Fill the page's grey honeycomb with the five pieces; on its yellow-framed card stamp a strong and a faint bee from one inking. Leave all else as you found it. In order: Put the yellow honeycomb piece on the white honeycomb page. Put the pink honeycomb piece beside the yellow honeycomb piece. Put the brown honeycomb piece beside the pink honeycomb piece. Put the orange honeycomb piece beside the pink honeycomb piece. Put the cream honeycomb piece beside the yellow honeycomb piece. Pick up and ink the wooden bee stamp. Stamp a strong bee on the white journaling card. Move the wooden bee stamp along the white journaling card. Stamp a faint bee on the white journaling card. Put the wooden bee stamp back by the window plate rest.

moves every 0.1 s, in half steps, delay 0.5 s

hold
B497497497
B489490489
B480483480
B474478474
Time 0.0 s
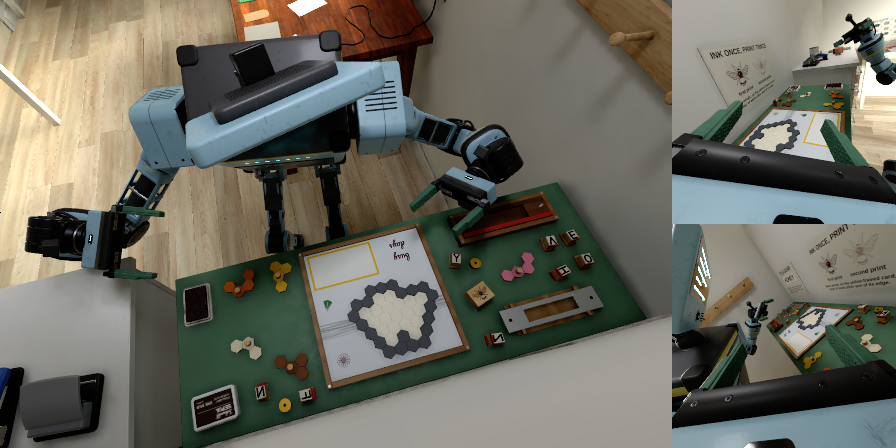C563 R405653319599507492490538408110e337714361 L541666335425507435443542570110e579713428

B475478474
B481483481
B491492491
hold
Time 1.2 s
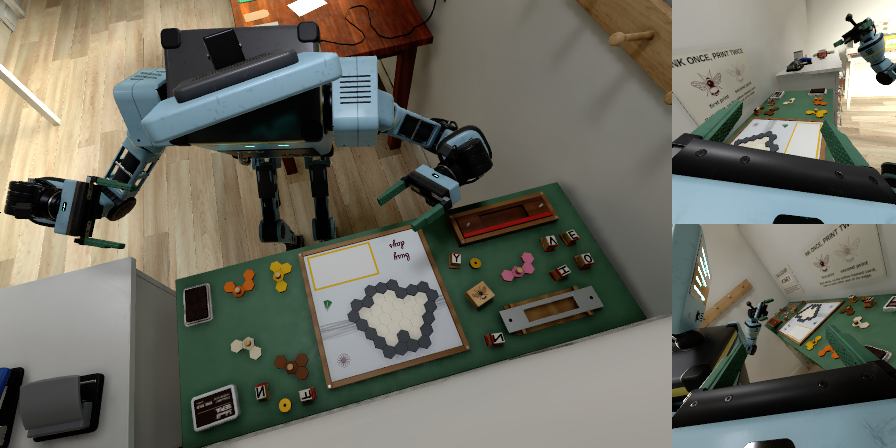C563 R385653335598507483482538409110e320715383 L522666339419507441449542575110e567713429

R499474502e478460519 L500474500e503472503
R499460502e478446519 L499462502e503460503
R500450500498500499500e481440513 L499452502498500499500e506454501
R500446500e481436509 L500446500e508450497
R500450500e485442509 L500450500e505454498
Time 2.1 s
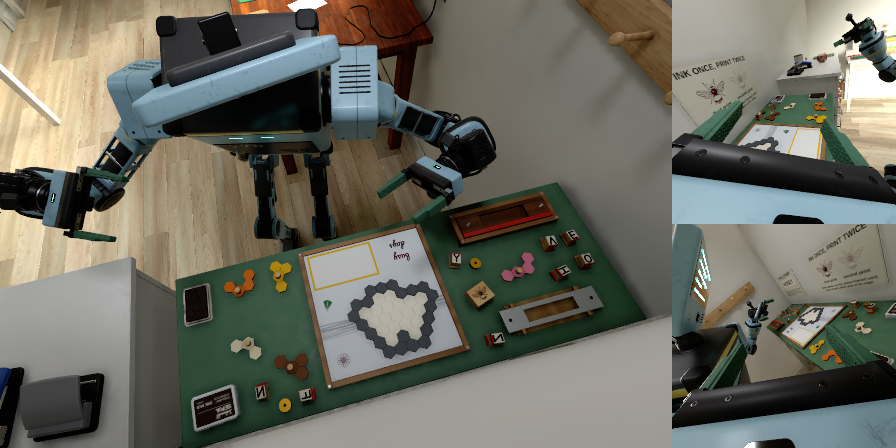C563 R384644335598507483482538409110e316704386 L522658339419506441449543575110e569705429

R500458500e495448511 L501456503e499458502
R500458500e495448511 L499458502e500456504
R500460500e496448514 L500460500e500456504
R500460500e495446515 L501460498e500456504
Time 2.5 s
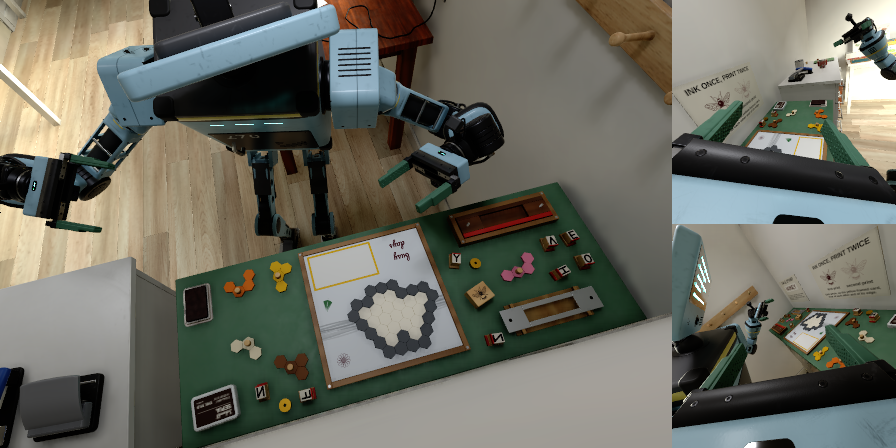C563 R384633335598507483482537409110e313691388 L522647340419506441449543575110e570695429

R501468498e496448518 L501466498e497458507
R500482496e499458522 L499482497502500501500e493466510
R500496496502500501500e497476516 L499496497e496482509
R499504497e497492507 L501504498
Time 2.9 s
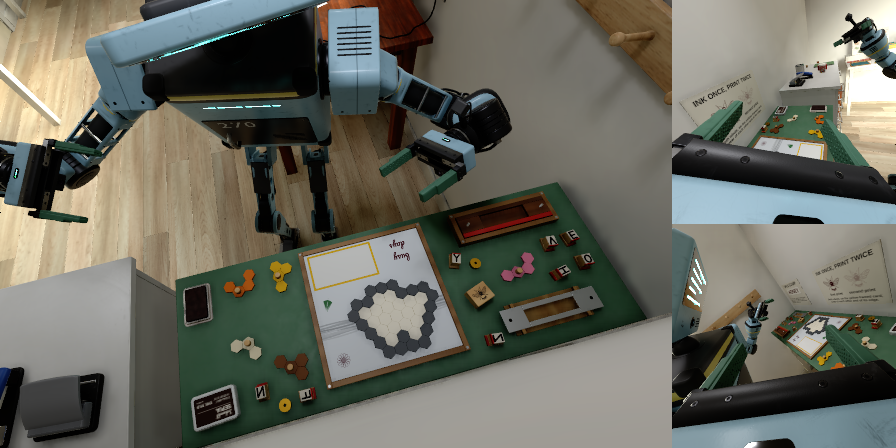C563 R384624336598507483482537409110e312680390 L522637340419506441449543575110e570686429

hold
hold
hold
hold
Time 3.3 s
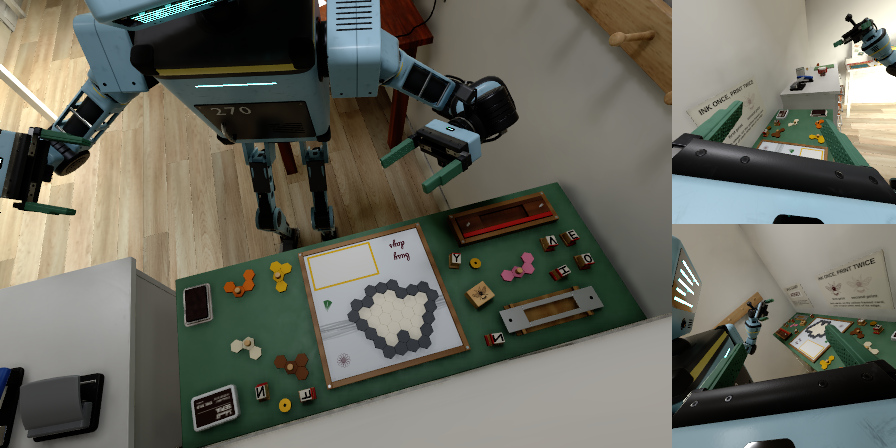C563 R384617335598506484482537409110e312669394 L522631340419506442449543575110e569677430

hold
L500498496498498499500
L502500490495496496500
L503500484494494495500
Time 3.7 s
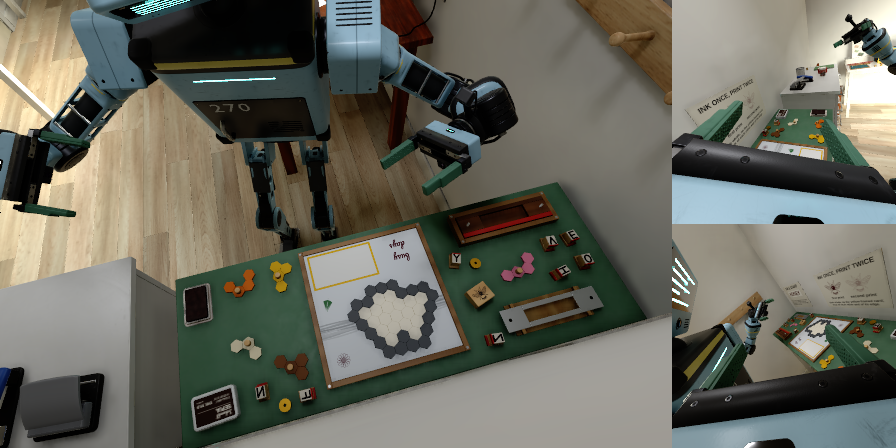C563 R384618335598507484482538409110e311669395 L522631339419506442449542575110e569676431

L505500480492492494500
L506500476488490492500
L508500473484490491500
L509498467481486489500e494510484
L510498463480484486500e493510481
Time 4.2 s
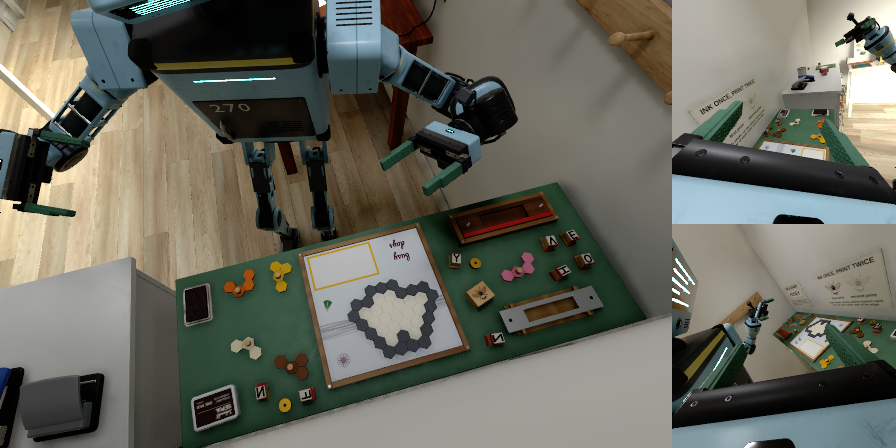C563 R384618335598507484482538409110e311669395 L522631338420507440449544574110e569676431

L512498459476484485500
L513494457475482482500
L514492456472480479500
L514488456469478477500
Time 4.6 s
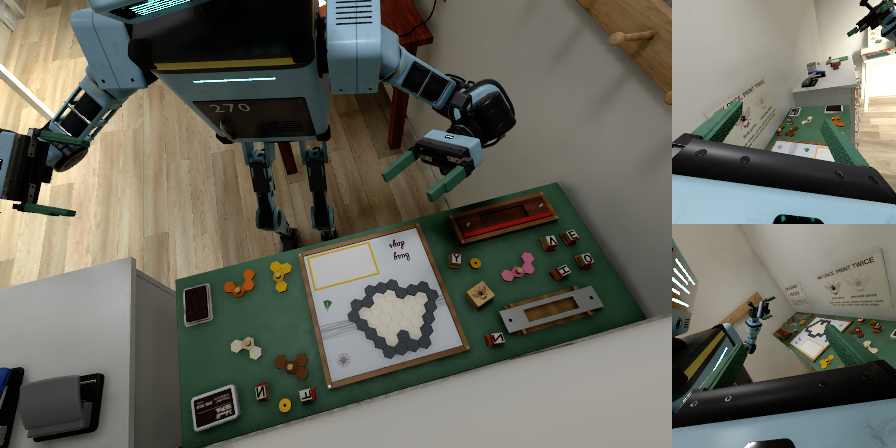C563 R384618335598507484482538409110e311668395 L523631333424506435447553566110e569676429

L514486456467478476500
L511484457465478471500e492510474
L511478457462476467500
L509474460460474467500
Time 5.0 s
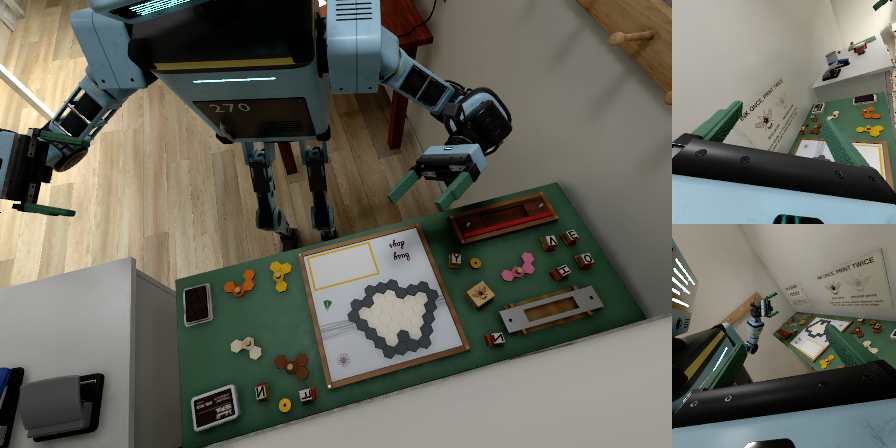C563 R384618335598507484482538409110e311668395 L526631324434502425447569549110e568678425

L508468464458474466500
L503464469456474462500e495504473
L499460473454472457500e496502474
L494456480452472456500e495502472
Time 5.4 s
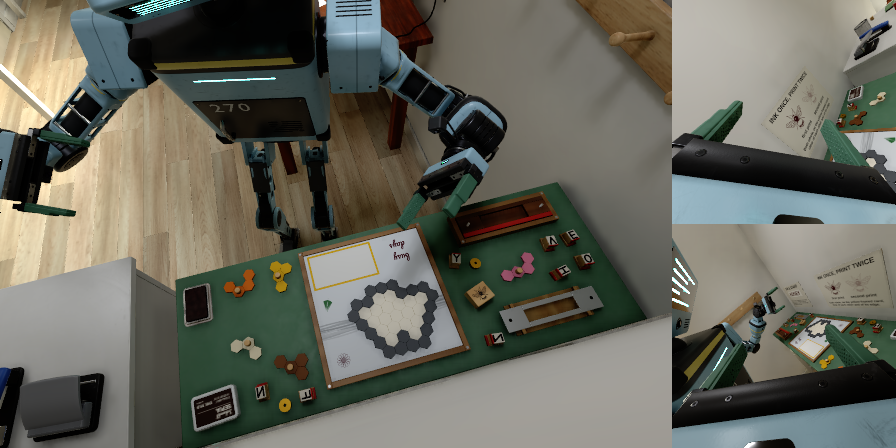C563 R384618335598507484482538409110e311668395 L528628315446494416456587521110e567679420

L486452487450474455500e492502470
L478452495449474453500e492502470
L469448501446472449500e493500468
L459452508444472448500e493500468
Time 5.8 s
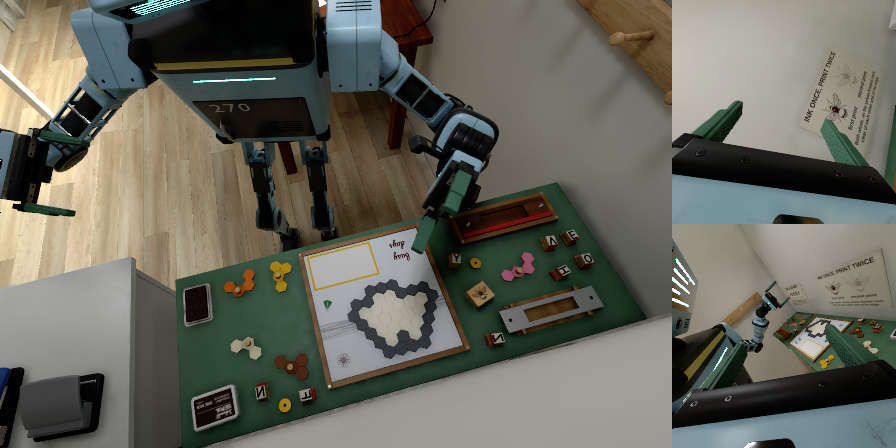C563 R384618335598507484482538409110e311668395 L530621307459479411481597486110e566681414

L451452517442474448500
L441458524441474447500
L431462530439474446500
L424470536439476446500
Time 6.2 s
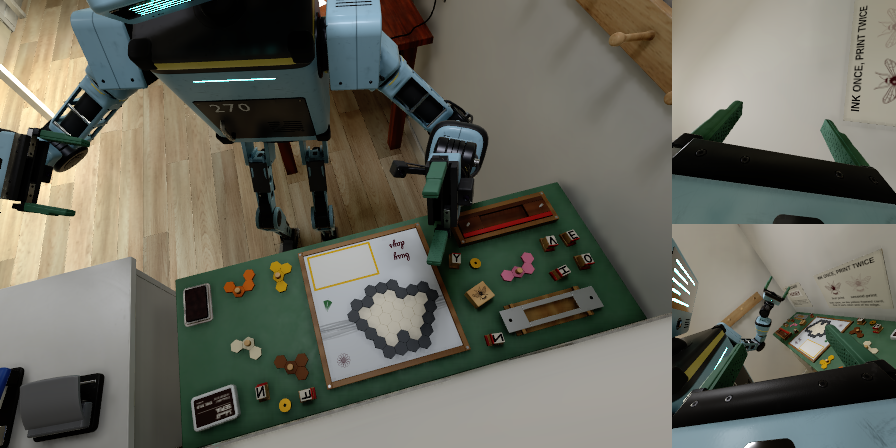C563 R384617335598507484482538409110e311668395 L527611303466459415520585451110e564681408

L417480543437478445500e495492472
L411492547434480446500
L408506548433480445500
L407518550433482445500e496490474
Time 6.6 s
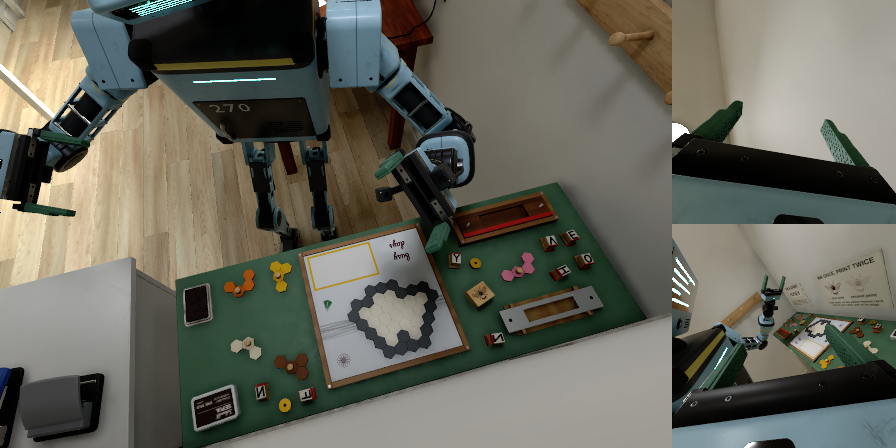C563 R384618335598507484482538409110e311669395 L516601307462439431559542431110e563681401

L407530550433484445500e496490474
L409544546433486445500e495490476
L413556542434488446500e497488477
L421566539435490449500e498488479
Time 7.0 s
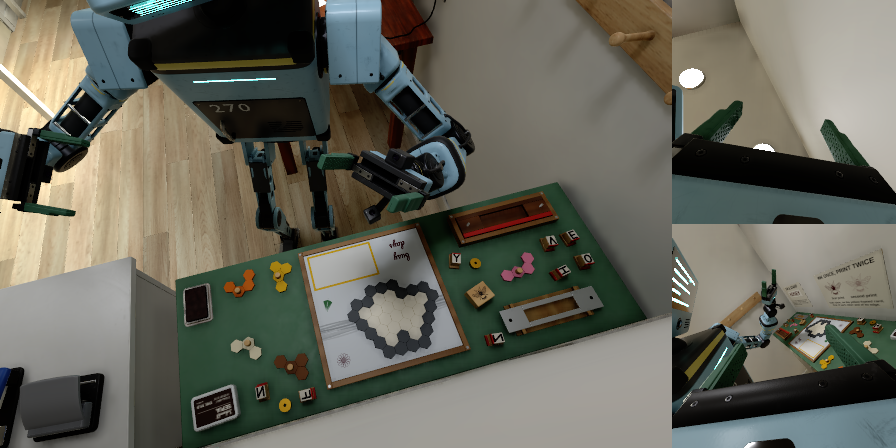C563 R384617335598507484482538409110e311668395 L498596316445430454576481438110e561680394

L427578535435492449500e498490479
L435584528437496450500e498490479
L444590523439498450500e496488479
L453594516442500449500e497488481
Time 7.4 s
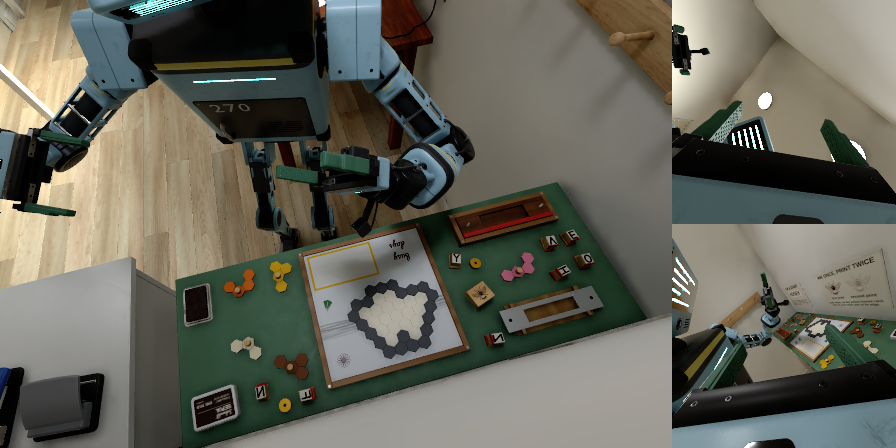C563 R384618335598507484482538409110e311668395 L478603326422440480563428472110e559678389

L463596509445502451500e497488483
L472596505446504454500e497488483
L483594499450504455500e498488484
L490592493453506454500e498490484
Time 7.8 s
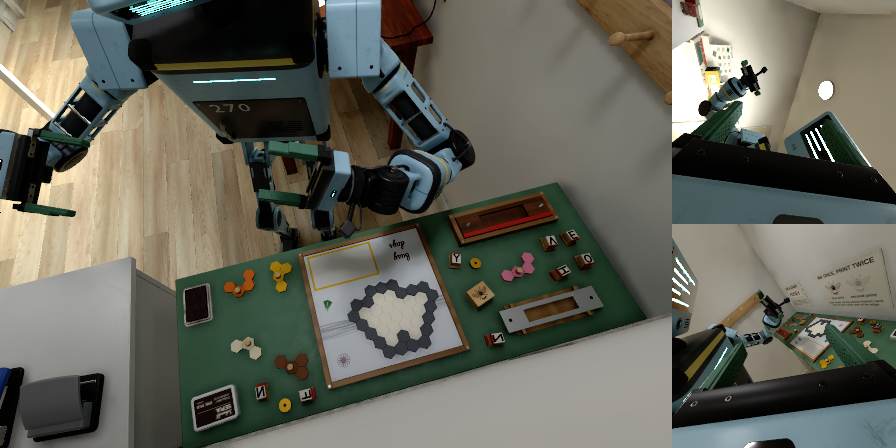C563 R384618335598507484482538409110e311669395 L462619334405468497531406516110e558676384

L498586490456506456500e497488483
L504578486460506458500e498488486
L510574483463508461500e498490486
L515566481466508463500e497490488
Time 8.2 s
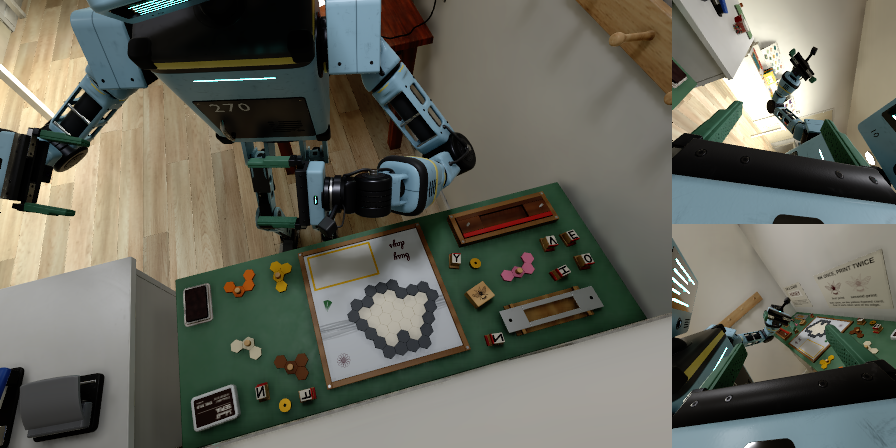C563 R384617335598507484482538409110e311668395 L453639336400503504499417555110e557674380

L517562481468508464500e499492488
L520552480471506467500e499490488
L520546480476506470500e498494490
L522538481477506472500e497494492
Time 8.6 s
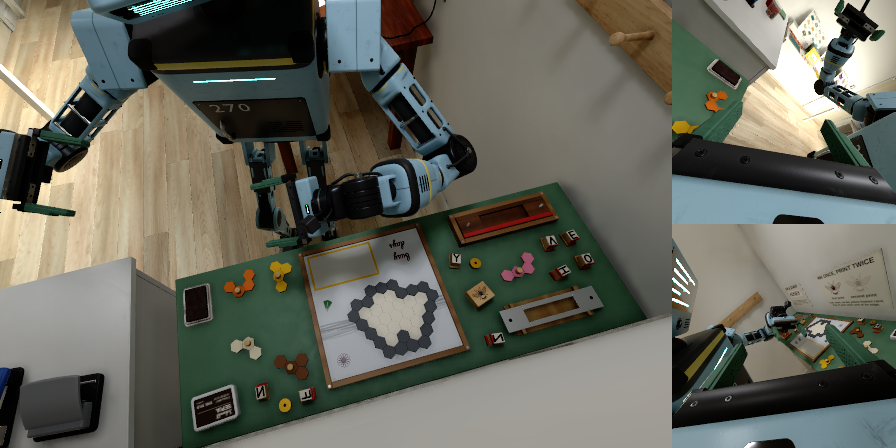C563 R384618335598507484482538409110e311668395 L452658334407536502479444580110e557672377

L521534483480506476500
L520530485484504477500
L517522486487504481500
L514518489490504484500
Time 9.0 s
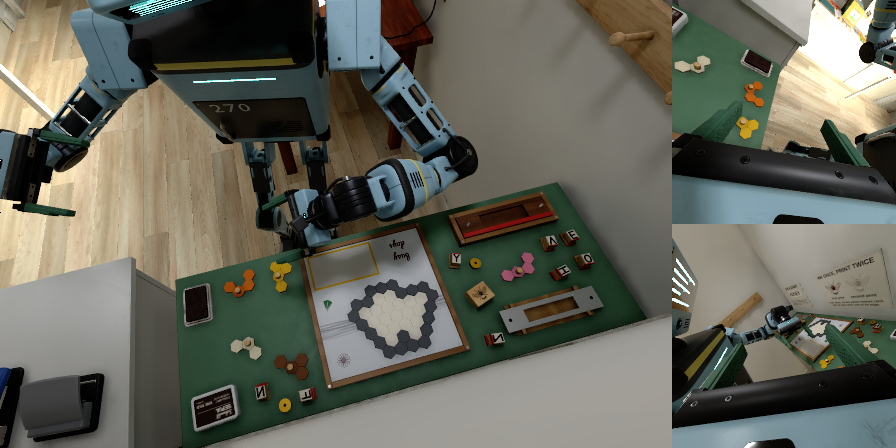C563 R384618335598507484482538409110e311669395 L455672330419559495473471592110e556670375

L511514490492502488500
L508510493493500490500e496504498
L504504495
hold
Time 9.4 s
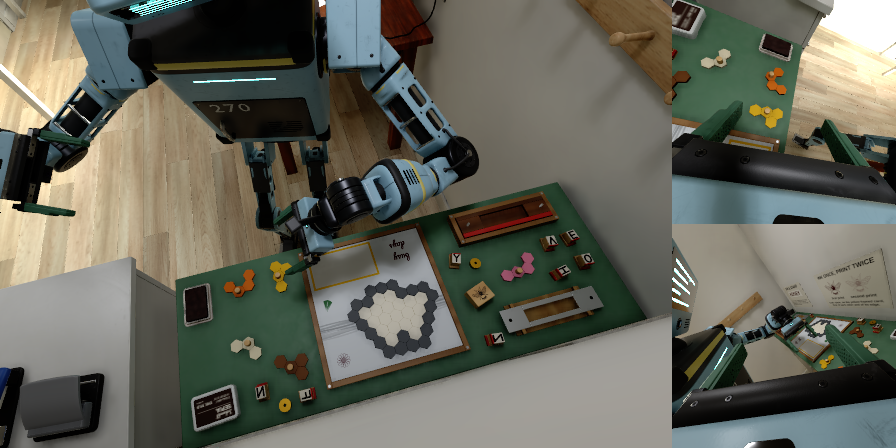C563 R384618335598507484482538409110e311668395 L460679326431572488473490596110e556669373

L500500500
hold
hold
L498514499500502500460
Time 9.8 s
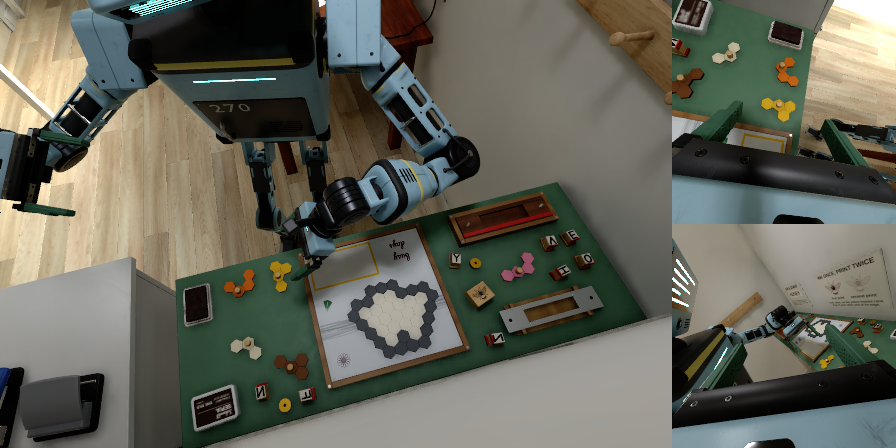C563 R384618335598507484482538409110e311669395 L462682324438577484475499597110e556668373

L494530499500502500460
L488550497500500500460
L485560495500500500460
L486554496500500500460
L490540498500500500461
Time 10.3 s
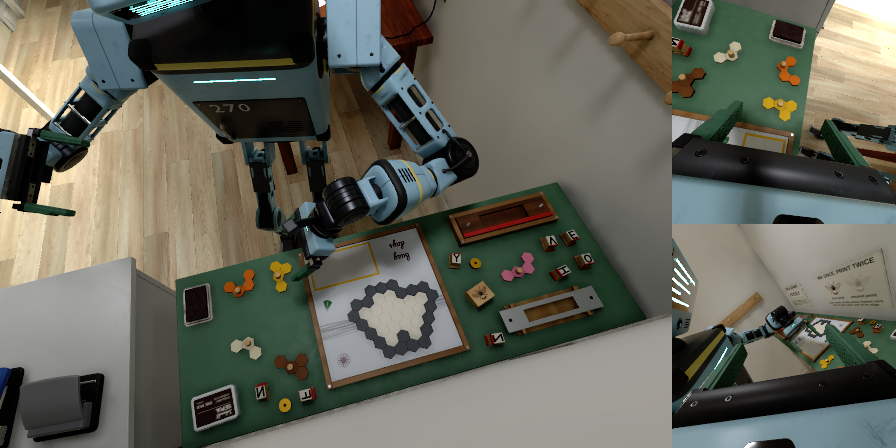C563 R384617335598507484482538409110e311669395 L462683324439577484475500597110e556668373

L496520498
hold
L500500500
hold
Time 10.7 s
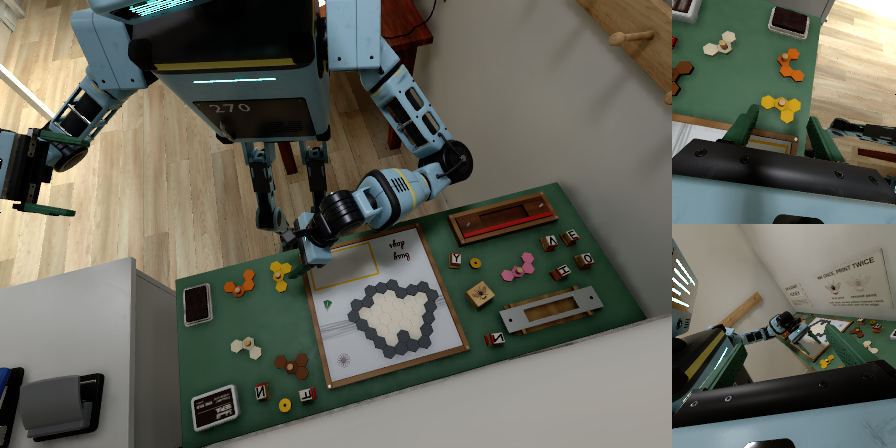C563 R384618335598507484482538409110e311669395 L460694323439578485475499597060e554672374

L498502499
L488508497
L476514494
L465522491
L459530488
L465532491
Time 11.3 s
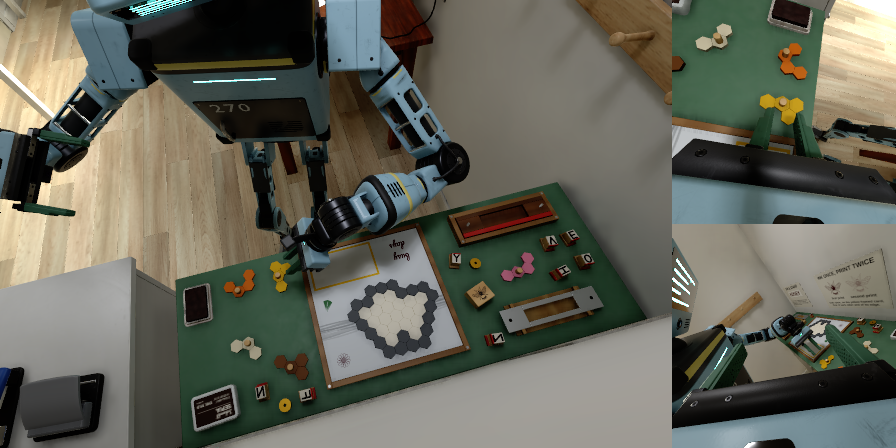C563 R384617335598507484482538409110e311668395 L459697323439578485475500597028e553675375

L477528492
L488526497
L492524499
L496516498
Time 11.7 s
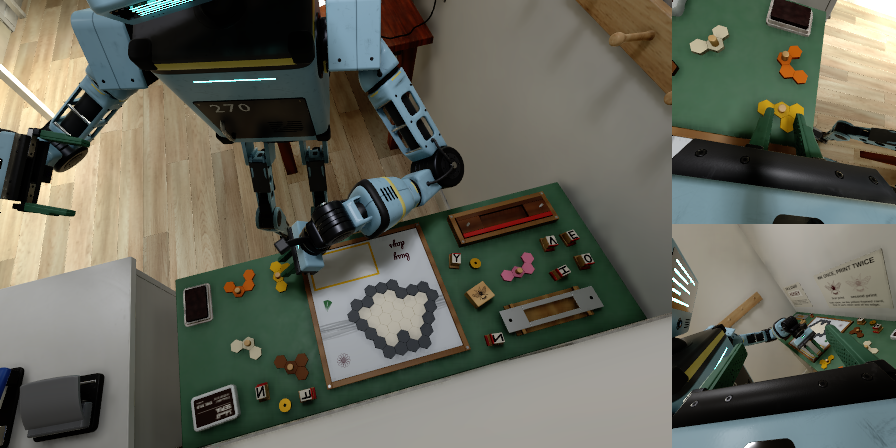C563 R384617335598507484482538409110e311668395 L455700322439578485475500597028e549677374

hold
hold
hold
L502500501500500500480
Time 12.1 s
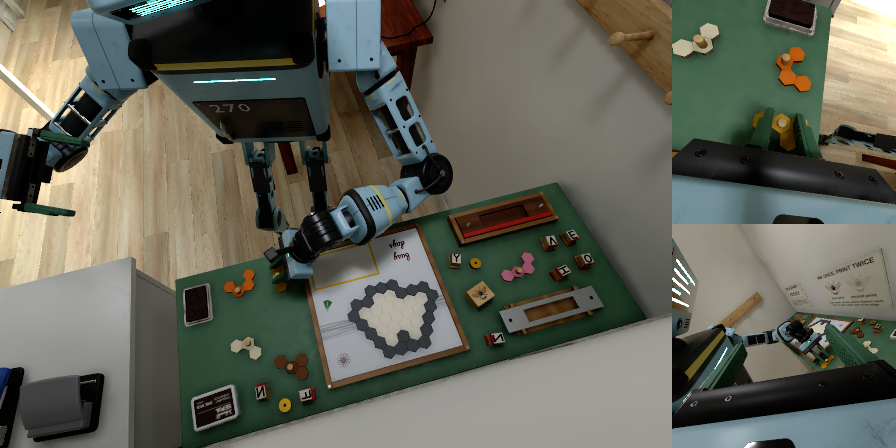C563 R384618335598507484482538409110e311668395 L449707320439578485475499597028e544680373

hold
hold
hold
hold
L500498500500500500494
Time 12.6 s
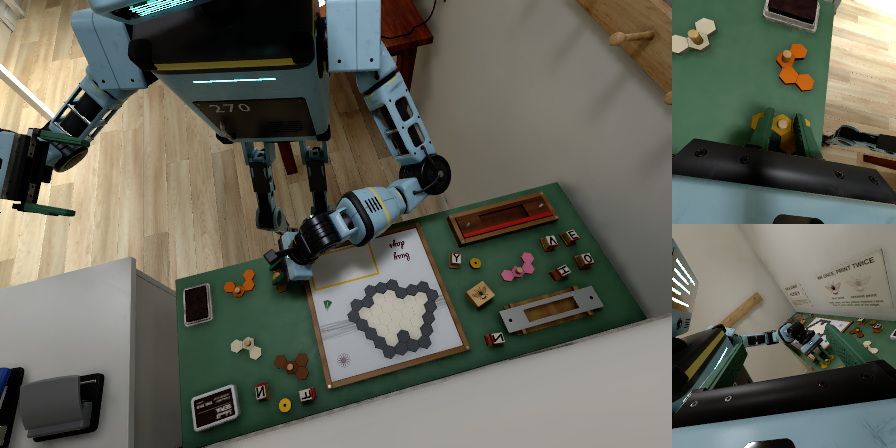C563 R384617335598507484482538409110e311668395 L448709320439578485475500597028e543681373

L500488500
L498470499
L508448497498492499500
L524430491498480499500
L542440486500466500500
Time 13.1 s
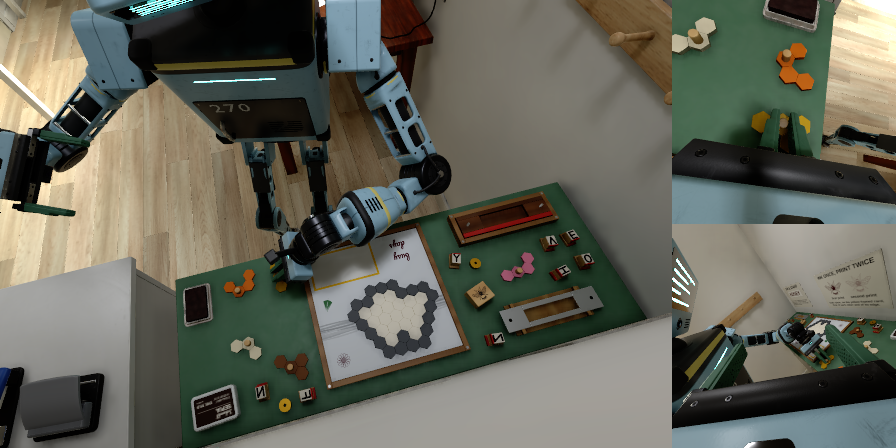C563 R384618335598507484482538409110e311669395 L448709320439578485475500597013e543681373

L559468481502452501500
L572492478500444500500
L574500477500440500500
L572502476500440500500
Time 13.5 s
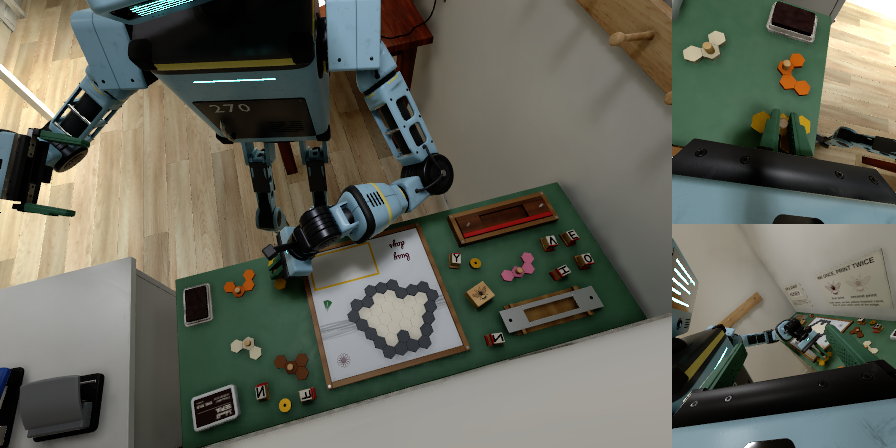C563 R384618335598507484482538409110e311669395 L450701319440578481471500596012e544679372

L572502476500438500500
L572502476498440499500
L575502475499440497500
L573502474501440498500
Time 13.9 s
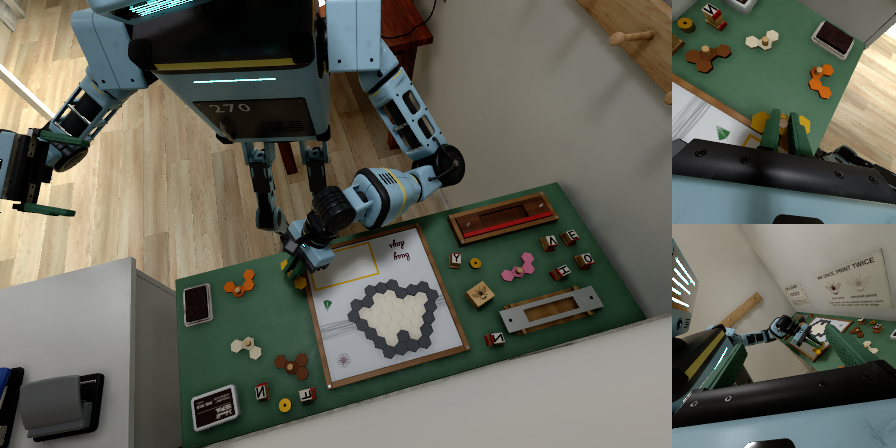C563 R384618335598507484482538409110e311669395 L463694315450577461439500579012e551677375

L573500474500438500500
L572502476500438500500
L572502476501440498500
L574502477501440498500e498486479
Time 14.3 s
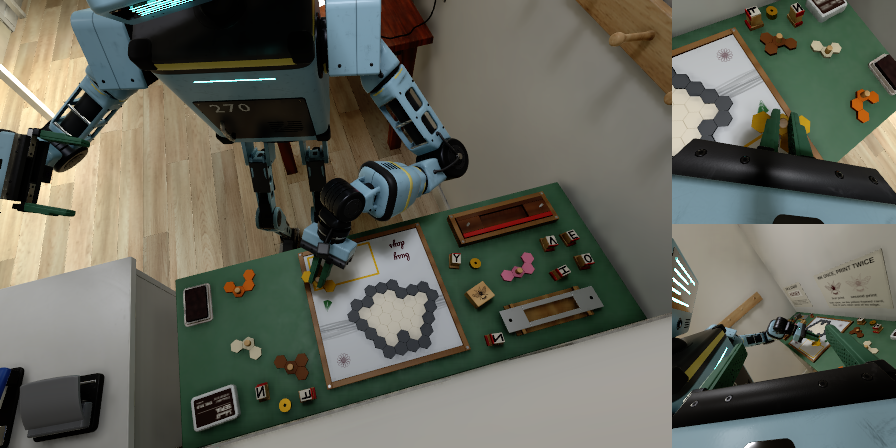C563 R384618335598507484482538409110e311669395 L479695310472577443410500544012e554678381

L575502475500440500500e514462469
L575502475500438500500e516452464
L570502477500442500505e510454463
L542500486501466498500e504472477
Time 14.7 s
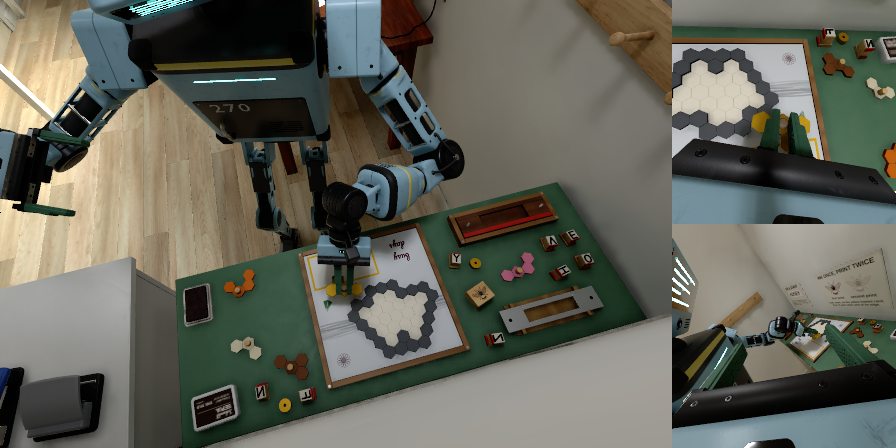C563 R384617335598507484482538409110e311669395 L495695304499578437400499500012e553681383

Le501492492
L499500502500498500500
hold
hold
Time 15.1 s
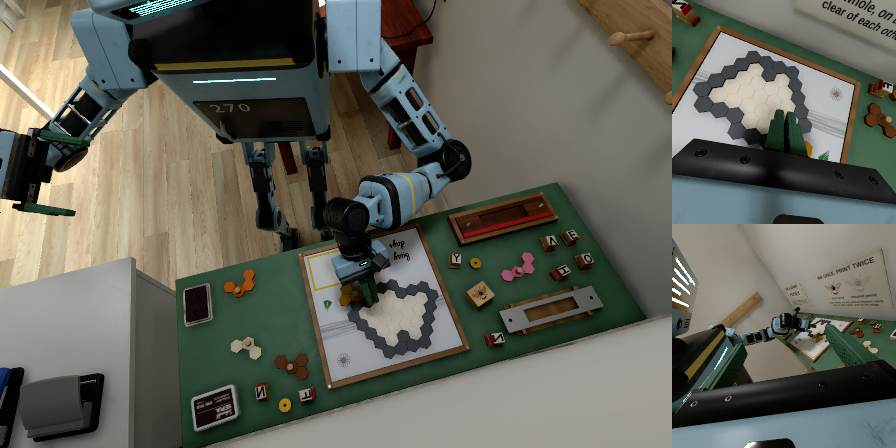C563 R384617335598507484482538409110e311668395 L511695299527578443410499456004e554675377

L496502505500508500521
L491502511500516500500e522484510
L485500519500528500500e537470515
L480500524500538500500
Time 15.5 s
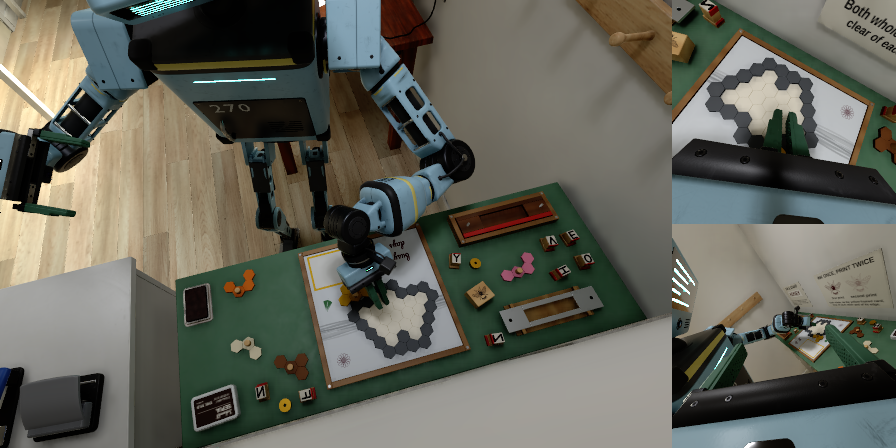C563 R384618335598507484482538409110e311669395 L514696298533578446415500447007e555671374

L475502530500544500500
R500500500 L474502534502548501500
L472502533502552501500
L472500533499552502500
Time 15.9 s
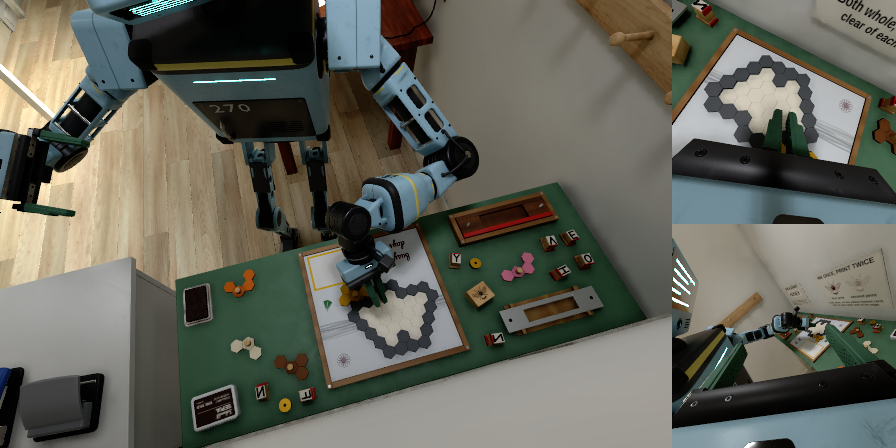C563 R384617335598507484482538409110e311669395 L513696299529577444411500454007e557670375

L474500532499548502500
L476500529500542500500
L482500520500532500500
L490502513502520501500
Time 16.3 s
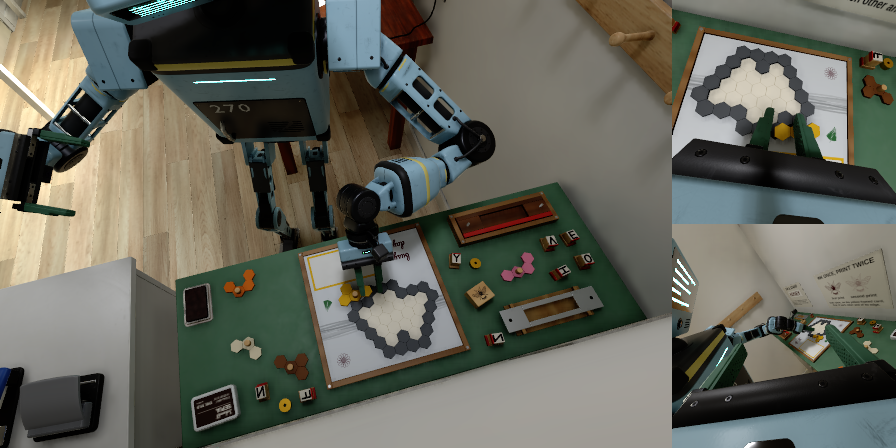C563 R384618335598507484482538409110e311669395 L508696306509578438401500486028e565665382

L495500506501510503500
hold
L500500500500500500500
hold
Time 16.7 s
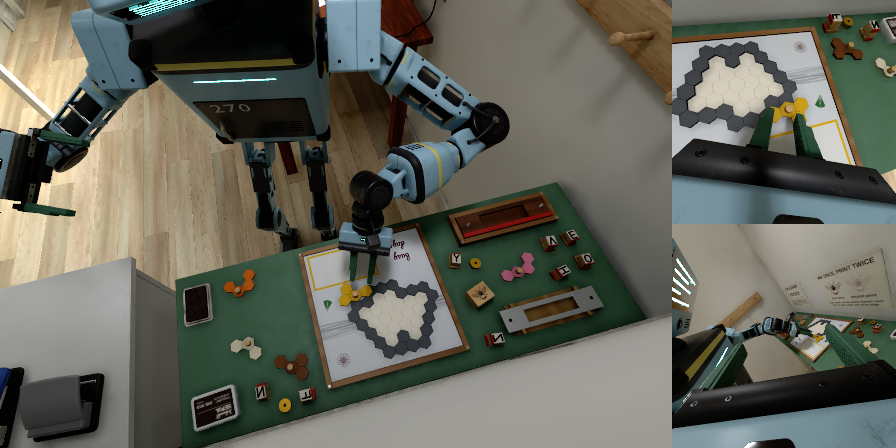C563 R384618335598507484482538409110e311669395 L502696312488577438402501520028e573659389

L499502497
L498508490
L494514480
L491520467
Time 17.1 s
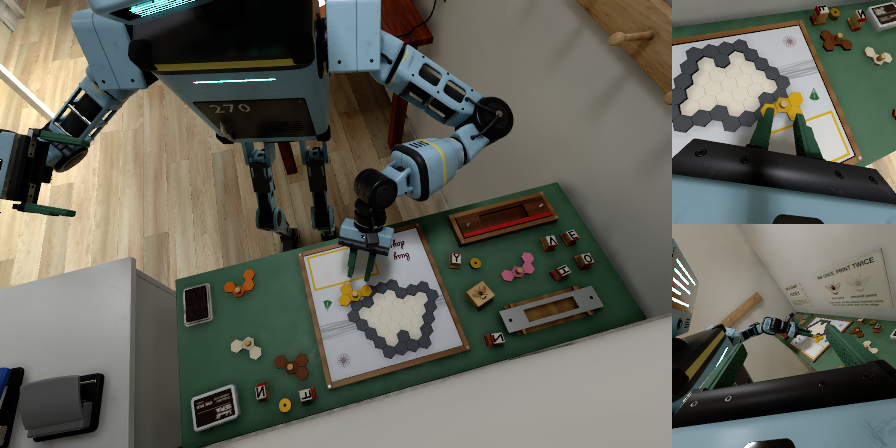C563 R384618335598507484482538409110e311669395 L501696314483577439404500527028e574657391

L490526460
L493528468
L496526480
L496524489
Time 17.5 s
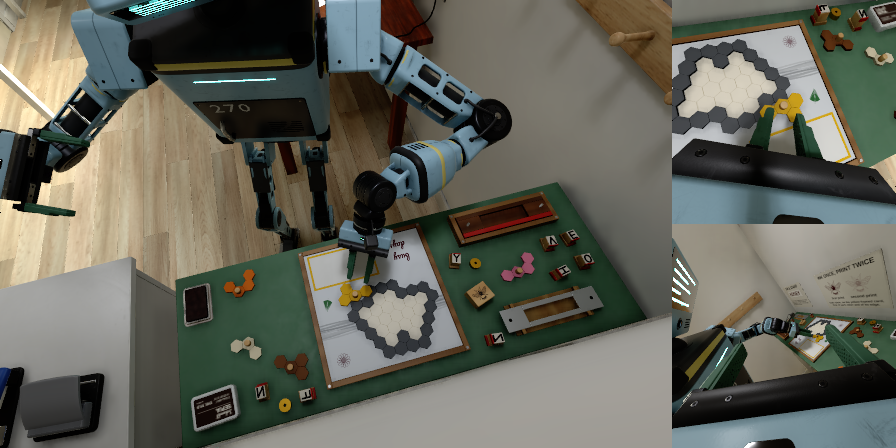C563 R384618335598507484482538409110e311669395 L501697312483577439404500527028e574658390

L499522493
L499514497
hold
L500500500
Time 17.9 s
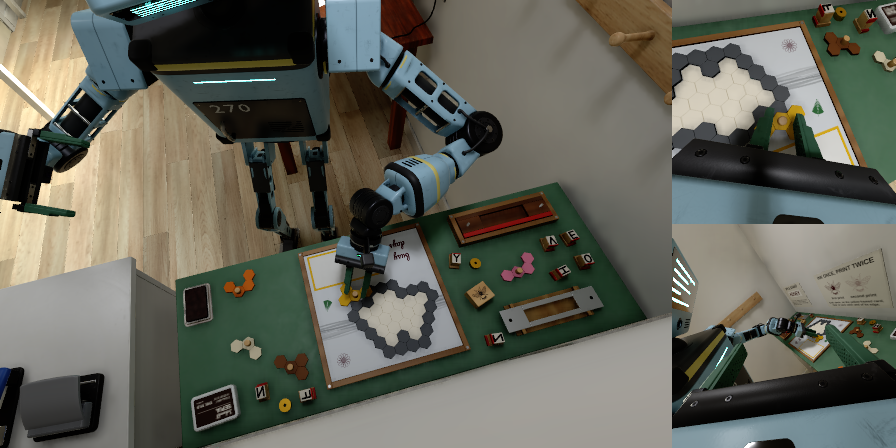C563 R384618335598507484482538409110e311669395 L499702305483578439404500527028e570663387

hold
L500500500500500500480
hold
hold
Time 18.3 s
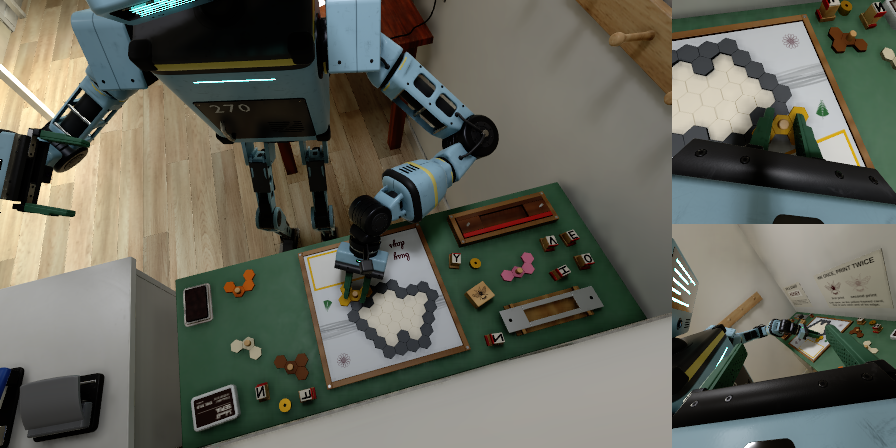C563 R384618335598507484482538409110e311669395 L499706304483577439404500526028e568665386

hold
L500498500
L500482500500500500495
L505460498500498500500
L526448490500482500500
L551450479500464500500
